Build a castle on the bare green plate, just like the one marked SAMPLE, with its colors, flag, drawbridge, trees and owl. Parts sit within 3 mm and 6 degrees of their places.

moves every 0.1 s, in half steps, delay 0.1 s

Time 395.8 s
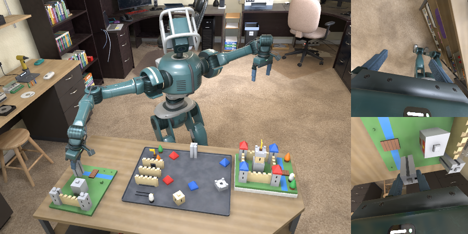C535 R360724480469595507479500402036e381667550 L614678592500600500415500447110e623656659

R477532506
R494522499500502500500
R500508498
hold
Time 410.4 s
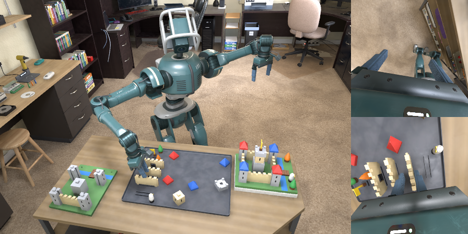C535 R449735468525597495478500402027e392674532 L614678592500600500416500447110e623656659

hold
hold
R497516495500502500500
R495530493
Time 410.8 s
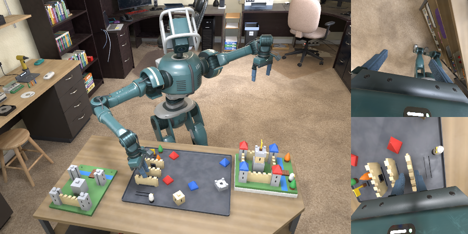C535 R449735468525597494478500402027e392674532 L614678592500600500416500447110e623656659

R497536495
R500532498498500500494
R500524500
R500514500500500500474
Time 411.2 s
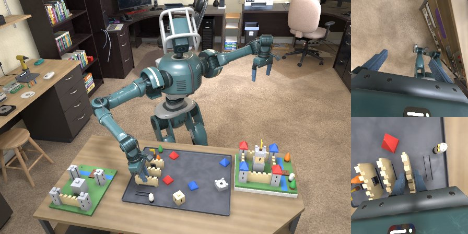C535 R448742467525597494477500403021e393675531 L614678592500600500416500447110e623656659

hold
hold
hold
R498498500
R496476501500502500500
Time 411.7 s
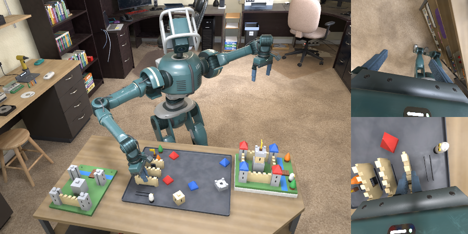C535 R448743467525597494477500403012e393675531 L614678592500600500416500447110e623656659

R486454499500508500500
R458442498500522500500
R427444496500536500500
R401444494500546500500
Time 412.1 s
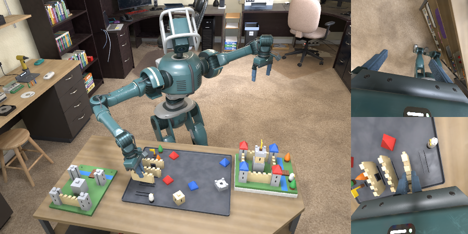C535 R442734467524597491467500406011e391673534 L614678592500600500416500446110e623656659

R389442493500552500500
R385440494500554502500e470484549
R387440495500554502500e478490541
R383446494502556500500e483494535
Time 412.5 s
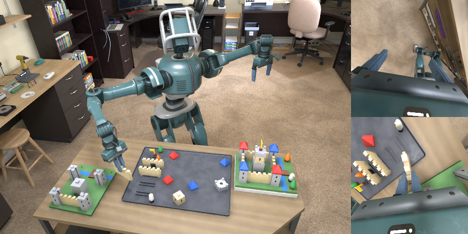C535 R419722466519597482434499425011e384668545 L614678592500600500416500447110e623656659

R379456493502558500500e486494532
R377476493500558500500
R373492494500560502500
R371500494500562502500
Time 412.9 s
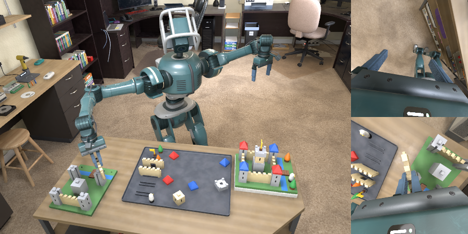C535 R393714465510597476409500458011e381667551 L614678592500600500415500447110e623656659

R371500494500562502500
R371502496500560502500
R377502495500558502500
R395504496500552502500
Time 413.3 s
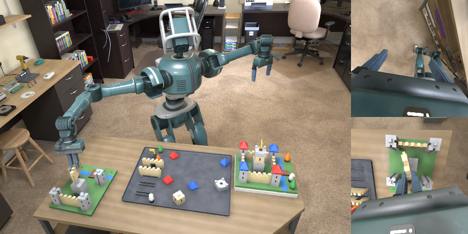C535 R366714464498597474400499502011e381666552 L614678592500600500415500447110e623656660

R419510497500540502500
R452522497500524502500
R478532498500510502500
R494524499
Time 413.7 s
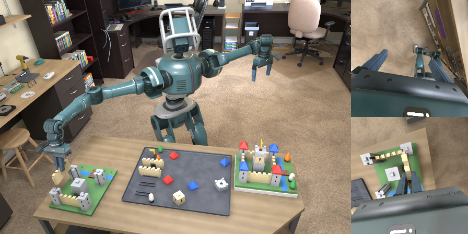C535 R351717464491596475404498527011e383667547 L614678592500600500416500447110e623656660

hold
R502500500
hold
hold
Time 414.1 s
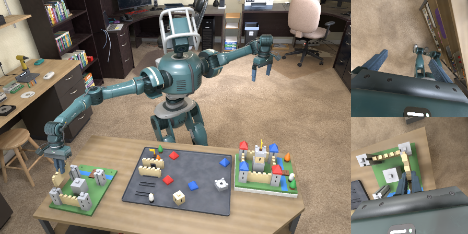C535 R351719464491596475404498527011e383667547 L614678592500600500416500447110e623656659

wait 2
R500502498
R500506498502500500500
R500510498
R500512500
R500512502
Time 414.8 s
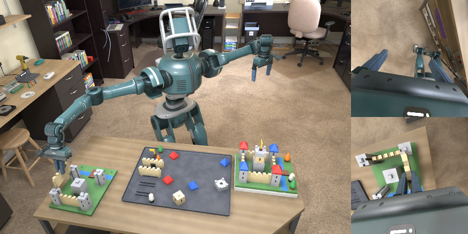C535 R351720463491597476404497527011e383667546 L614678592500600500416500447110e623656659

R500510502
hold
hold
R500502500
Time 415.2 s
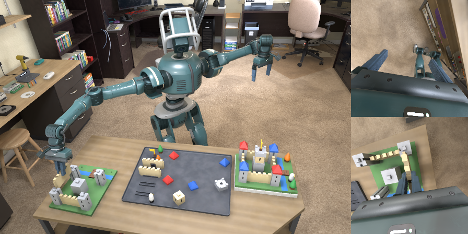C535 R351722463491597476404497527011e383667546 L614678592500600500416500447110e623656659

R500516498
R500532498
R500546498e501512496
R500552500
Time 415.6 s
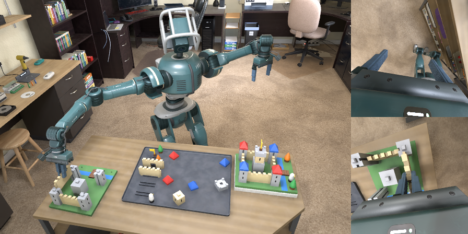C535 R351727463491597476404497527011e383667546 L614678592500600500416500447110e623656659

R500550500
R500546500
R502536500
R502528500
